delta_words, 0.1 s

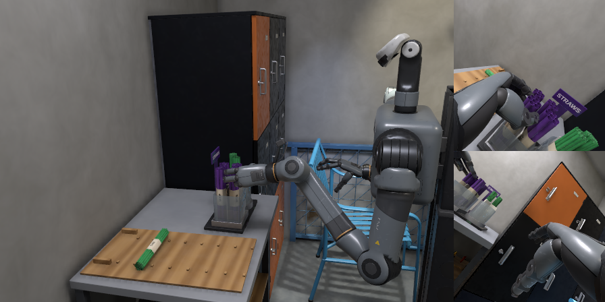R 397 601 1483, -74 62 27, -58 -78 22, 96, tips 17 -13 122, 29 106 123, 6 107 125, -18 107 121. L 9 459 1203, -46 34 82, 87 0 49, 31, tips 17 -23 123, 26 -71 124, 6 -71 125, -13 -42 57. Base. Camera 663, -1 30 95, 100 4 0

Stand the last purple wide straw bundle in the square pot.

R right 0t500500500 L down 1 open 2t500501500i500498500m500498500r500501500 B500500500
